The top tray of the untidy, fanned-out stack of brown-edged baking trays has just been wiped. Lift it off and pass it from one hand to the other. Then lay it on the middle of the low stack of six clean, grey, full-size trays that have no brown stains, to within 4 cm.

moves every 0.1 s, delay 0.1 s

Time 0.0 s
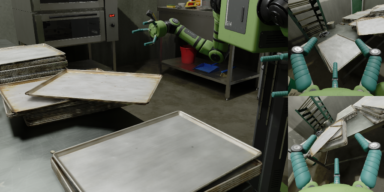C521 R495556609424507435435500576102e596583622 L573549418400507495493477597102e653579477

hold
R501501497500499501500 L498501501500501500500
R502503491501498502491 L495502504501502500494
R505507480502496504500 L487504509502504500500
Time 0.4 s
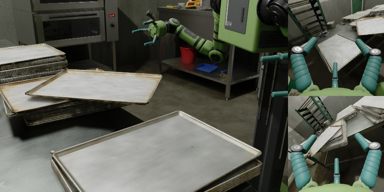C521 R495557609425507435434500576100e596583621 L573549418400507495494477597100e653579477

R508512468504494506491 L479506514503507500494
R512517455506492509500 L471509520504509499500
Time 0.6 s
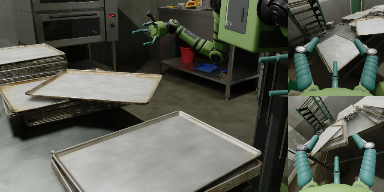C521 R496558606426506433433497574091e597584619 L571549420400507497496476597093e652580477

R515521445507490511491 L465511524505512499495
R517523438508489512500 L461513527506513499500
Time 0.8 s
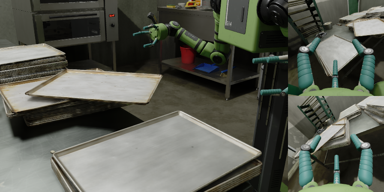C521 R497560599428505430430492571082e599586615 L566551423400507503501474597087e651581475

R518525435508488513491 L458513528506514499494
R518525434508488513500 L458513529506514499500
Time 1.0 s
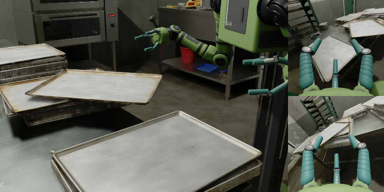C521 R500564589432503426427484566073e601588609 L560553427401507510507471595082e649582473

R518525433508488513492 L458513529506514499495
R518525434508488513500e510507467 L458514530506514499500
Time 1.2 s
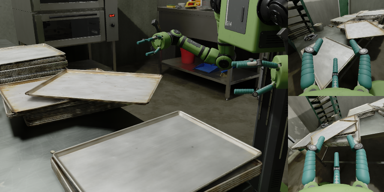C521 R502568579437502422424476561064e603589604 L554555431402507518514468594075e646583470

R518525434509488513493e508505468 L458514530506515499494
R518525435509488513500 L458514529506515499500
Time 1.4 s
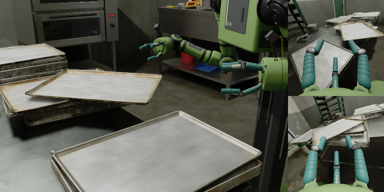C521 R505572568442501419423468555056e604590599 L547557436403507525521465591070e643584468

R516525436508488512500 L458513529506515499495
R512524443507490510497 L458513529506514499500
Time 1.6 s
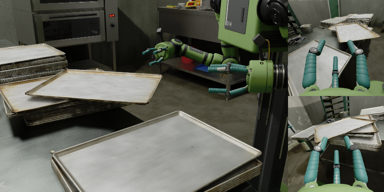C521 R508576558447502415422460548051e605590594 L541559441406506533529462588063e639586465

R508522451505492508500 L458513529506514499494
R503518464503494506500 L459513529506514499500
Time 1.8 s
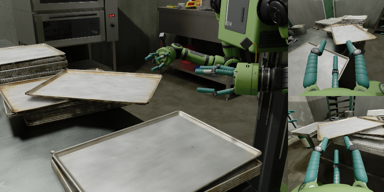C521 R509580549451502413422454542048e606591591 L534561445409505541535459584058e634587462

R500513475 L459513529505514499496
R498508486 L461513528505514499500
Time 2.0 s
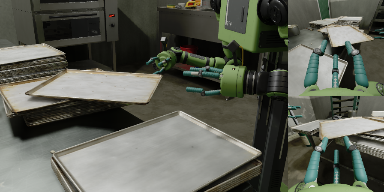C521 R510582543454502411422451539048e605591589 L528563450412504548541456580051e629588459

L464512526505513499500
R499502498 L470510521504510499500
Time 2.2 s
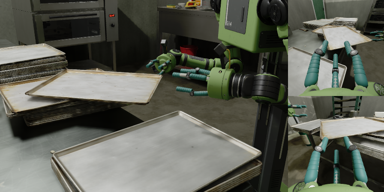C521 R509584541455502411422450538048e604591589 L521565454416503554547453575050e623589457

L478507515503507499500
L486504510502504499500
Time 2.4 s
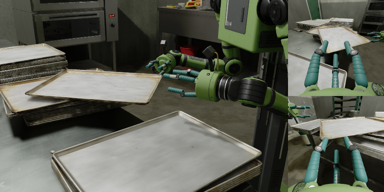C521 R509584541455502411422450538048e604591589 L517567458419502559551451571050e619589456

L493502505
L497501502
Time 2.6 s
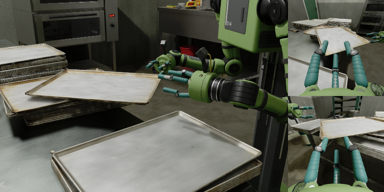C521 R509584541455502411422450538048e604591589 L515567459421502561552450569050e618589456

hold
hold
